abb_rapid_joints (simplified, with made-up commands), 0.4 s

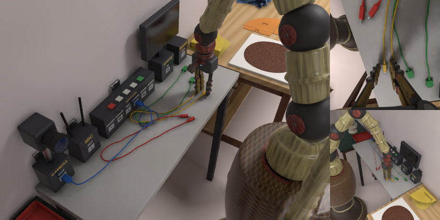R joints 28 28 8 120 -12 23 82, 447 -245 28, -3 -8 -100, 99 -16 -1, 28. Torso joints 225. Base. Camera 49 683 910, 38 -60 -71, -85 -53 0
MoveAbsJ [27.9,27.9,8.5,120.1,-12.1,22.9,82.4], v10, fine, tool0;
g_MoveTo 28.0;
Set_torso [224.8];
Set_base [0.0,0.0,0.0];

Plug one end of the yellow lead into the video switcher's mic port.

MoveAbsJ [27.9,28.2,8.8,120.0,-12.5,22.1,82.9], v20, fine, tool0;
